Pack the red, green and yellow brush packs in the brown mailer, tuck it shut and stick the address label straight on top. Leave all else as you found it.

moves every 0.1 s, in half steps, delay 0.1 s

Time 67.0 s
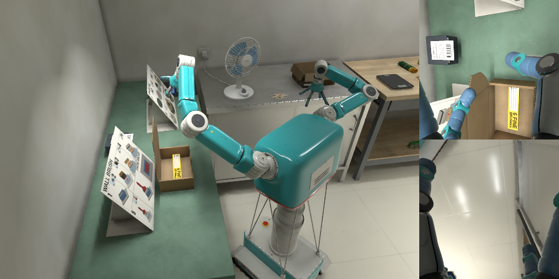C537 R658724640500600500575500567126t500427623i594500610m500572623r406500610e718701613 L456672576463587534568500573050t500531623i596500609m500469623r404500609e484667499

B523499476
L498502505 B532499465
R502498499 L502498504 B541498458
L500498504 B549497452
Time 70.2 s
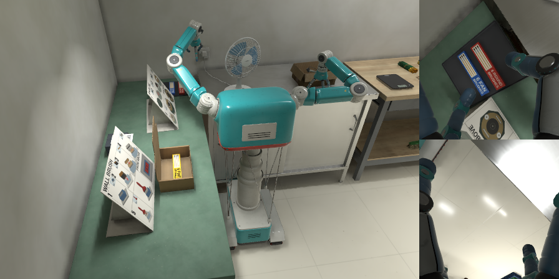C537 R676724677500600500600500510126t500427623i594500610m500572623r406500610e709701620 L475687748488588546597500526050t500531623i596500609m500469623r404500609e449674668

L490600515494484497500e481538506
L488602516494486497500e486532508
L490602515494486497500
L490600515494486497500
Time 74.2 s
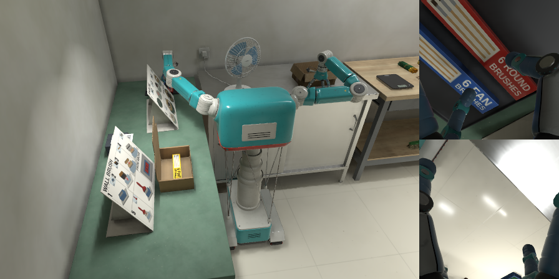C537 R676724677500600500600500509126t500427623i594500610m500572623r406500610e709701620 L426743753493599512599505511050t500531623i596500609m500469623r403500608e445699676

L501540497496508500500
L502540499496506500500
L501536502
L501528502
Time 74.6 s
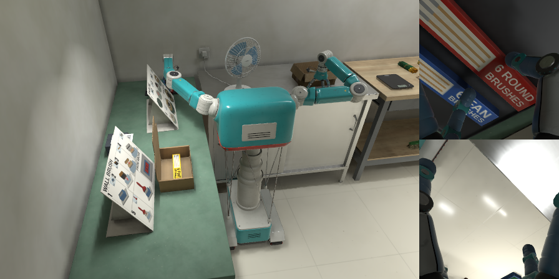C537 R676724677500600500600500509126t500427623i594500610m500572623r406500610e709701620 L427751753494599509600506506050t500531623i596500609m500469623r403500608e446703677

L500516500
hold
Lt500501501
Lt500497501m500504500
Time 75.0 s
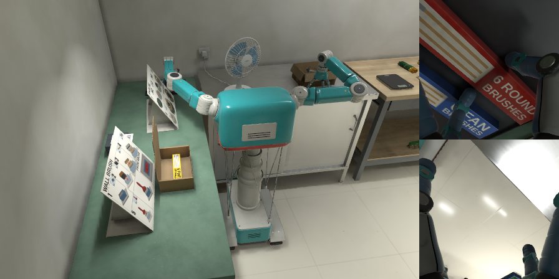C537 R676724677500600500600500509126t500427623i594500610m500572623r406500610e709701620 L427754753494599509600505506049t500531622i596500609m500469623r403500608e446704677

Lt500490501m500511500
Lt500497500i500500501m500506499r501500501
Lt500490496i496500503m500514495r504500504
Lt500485493i495500504m500521490r505500504
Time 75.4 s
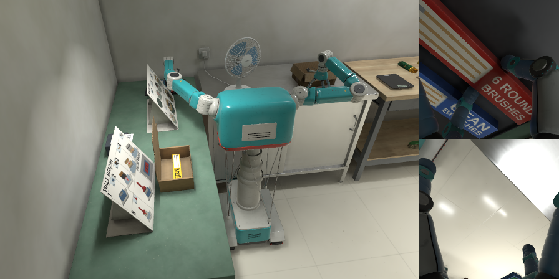C537 R676724677500600500600500509126t500427623i594500610m500572623r406500610e709701620 L427754753494599509600505506037t500526623i596500609m500476622r404500609e446704677

Lt500483493i493500506m500522490r505500504
Lt500485494i495500504m500520491r505500504
Li497500502r505500504
Li497500502r505500504
Lr505500504
Li497500502r505500504
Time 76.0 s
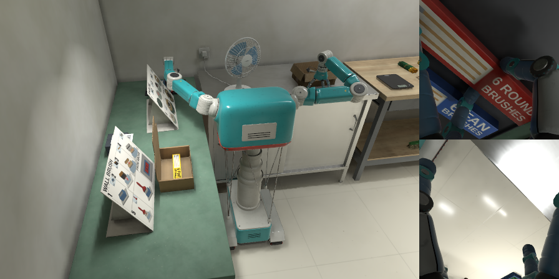C537 R676724677500600500600500509126t500427623i594500610m500572623r406500610e709701620 L427755753494599509600505506034t500524622i585500617m500477622r409500613e446704677

L500496500
L500484500i497500502r507500505
L500468500t500488496m500517493
L511450499t500491497m500514495
L526438497t500492497m500512496
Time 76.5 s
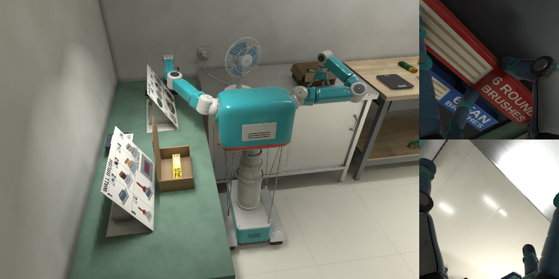C537 R676724677500600500600500509126t500427623i594500610m500572623r406500610e709701620 L427749753494599509600506506034t500524622i583500619m500477622r414500617e446702678

L543424495502500499500t500490496m500514494r503500502
L555418488504500500500e488454477
L561416478511502499500e471452459
L564418472514504497500r502500501
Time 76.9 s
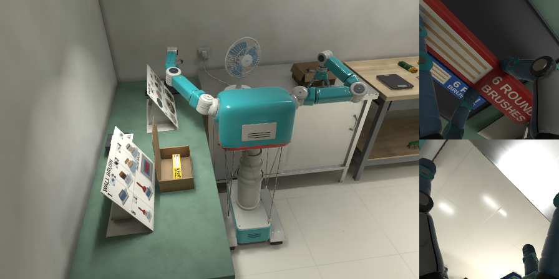C537 R676724677500600500600500510126t500427623i594500610m500572623r406500610e709701620 L438732751494599513600505505035t500525622i583500619m500477622r414500617e443692673

L565420469517506498500m500515494
L567422468519506497500m500514494
L567420468519504497500r504500503
L567420468516504496500r505500503
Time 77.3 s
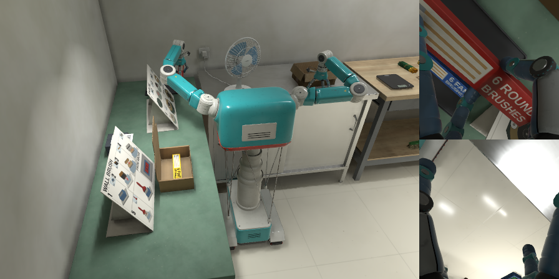C537 R676724677500600500600500509126t500427623i594500610m500572623r406500610e709701620 L453716745496596527600503502035t500525622i583500619m500477622r414500617e438686664

L567422468516506496500r504500503
L565422469517506498500r502500501
L565422469517504498500r502500501e504466482
L565424469517504498500r502500501
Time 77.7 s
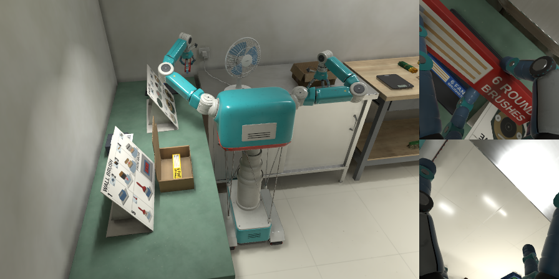C537 R676724677500600500600500509126t500427623i594500610m500572623r406500610e709701620 L467699739499592539600501499035t500525622i583500619m500477622r414500617e438679659

L563426470517504498500
L556434474514504497500
L541450480511504499500
L527468487506502499500
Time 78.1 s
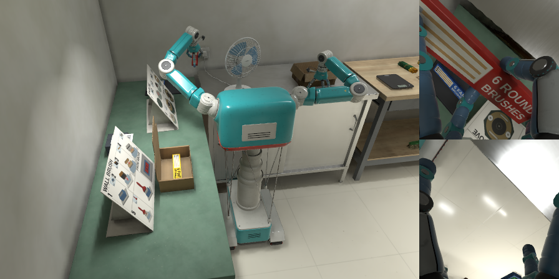C537 R676724677500600500600500510126t500427623i594500610m500572623r406500610e709701620 L479685734502587549600500496035t500525622i583500619m500477622r415500617e440674658

L512484493
hold
L499496498
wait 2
R501488497e495466482 L499486498e498502505
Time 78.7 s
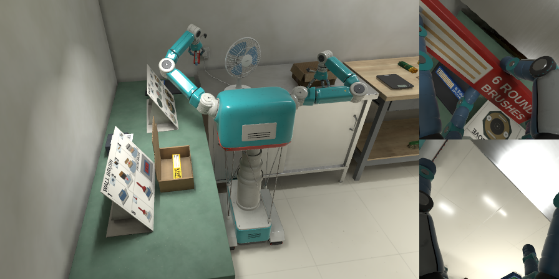C537 R676724677500600500600500509126t500427623i594500610m500572623r406500610e709701620 L480684734502587550600500496035t500525622i583500619m500477622r415500617e440673658

R501472497e487428468 L501470497e500498513
R498458496e485408467 L500456496503500501500e503490519
R499448498e484408475 L501446497e507484521
R500450500e484416479 L500448500e508478519
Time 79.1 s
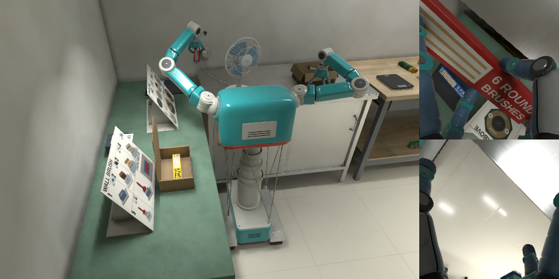C537 R676717677500600500600500509126t500427623i594500610m500572623r406500610e706683614 L480676733502586551600500496035t500525622i583500619m500477622r415500617e441671662

R500456500e486426483 L500456500e508476514
R501460497e488434486 L500462500e506478511
R501460497e488434486 L500462500e506478511
R500460500e485428485 L500462500e507478512
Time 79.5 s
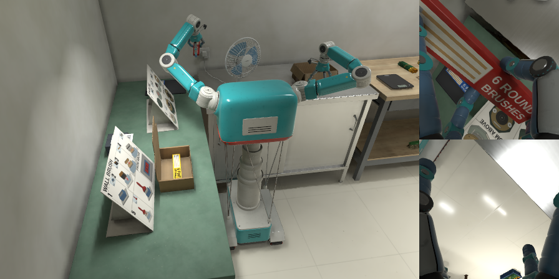C537 R676708677500600500600500509126t500427623i594500610m500572623r406500610e703668611 L480667733502586551600500496035t500525622i583500619m500477622r415500617e443666665

R500466500e482424487 L500466500e505484513
R500480500e479430486 L500480500e504496516
Re484458491 Le502506512
R499498498 L500498500498500501500
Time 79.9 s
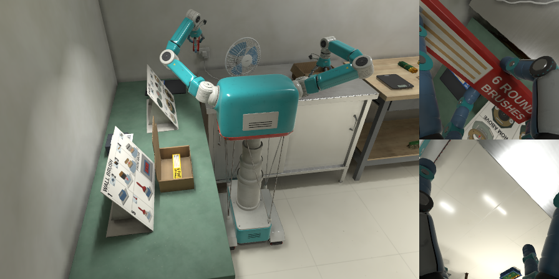C537 R676703677500600500600500509126t500427623i594500610m500572623r406500610e699654609 L480662734502586551600500496035t500525622i583500619m500477622r415500617e444665667

hold
hold
hold
Le495494491
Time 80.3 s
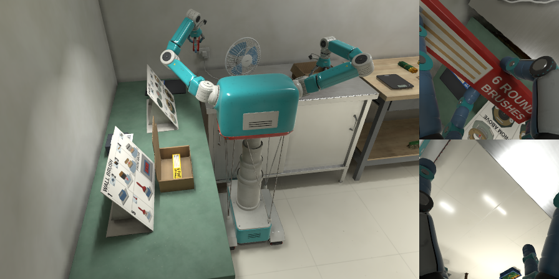C537 R676703677500600500600500509126t500427623i594500610m500572623r406500610e699654608 L480662734502587550600500496035t500525622i583500619m500477622r415500617e444665668

Le491478480
L501496497e487474471
Le489470472
Le492470473
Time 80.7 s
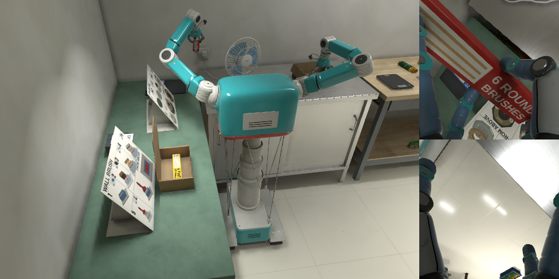C537 R676703677500600500600500509126t500427623i594500610m500572623r406500610e699654608 L480662734501587550600501496035t500525622i583500619m500477622r415500617e442659663

Le494470472
Le495468471
Le498468471
Le500470475
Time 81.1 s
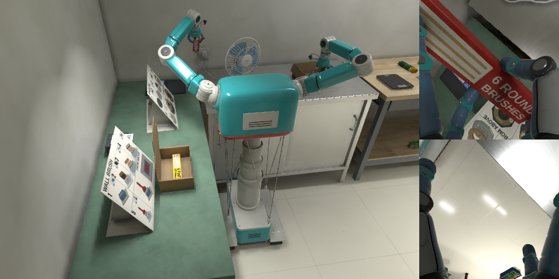C537 R676703677500600500600500509126t500427623i594500610m500572623r406500610e699654608 L480662734501587550600501496035t500525622i583500619m500477622r415500617e442652657

hold
hold
hold
hold
